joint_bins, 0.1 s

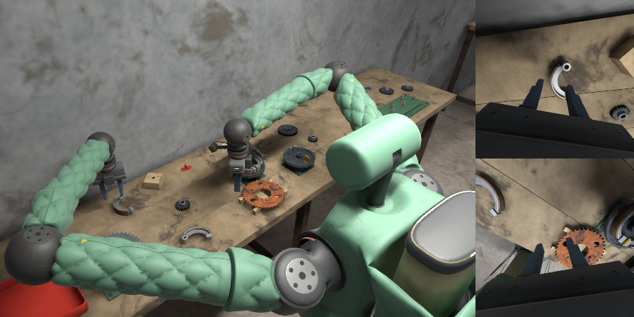R joints 108 24 -93 125 -74 85 -130, 519 67 944, 0 -1 -100, 76 -66 0, 44. L joints 119 58 -122 100 104 -81 21, 783 416 890, 0 0 -100, -27 -96 0, 44. Torso joints 488. Camera -269 660 1777, 64 -48 -59, -60 -80 0

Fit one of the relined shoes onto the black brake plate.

126 118 129 122 127 128 121 102 128 128 128 128 128 128 128 101 128
